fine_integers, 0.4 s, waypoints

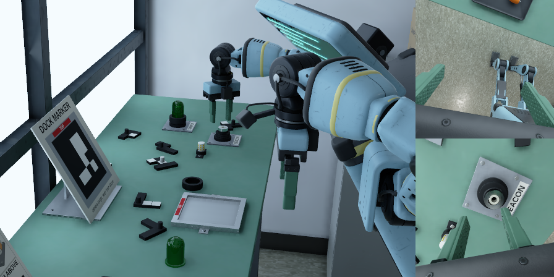R 462 -680 87, 0 -1 -100, -87 -50 0, 46. L 309 302 320, 0 0 -100, 0 -100 0, 110. Base. Camera 400 1411 849, 4 -93 -37, -100 -6 3
46192,-67989,8671,27115,-15716,61,4573,30892,30200,32009,31407,28,32,11000,0,0,0

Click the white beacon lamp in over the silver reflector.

50661,-58617,8762,27187,-15751,57,4573,30934,30225,31989,31408,33,27,11000,4,-6,0
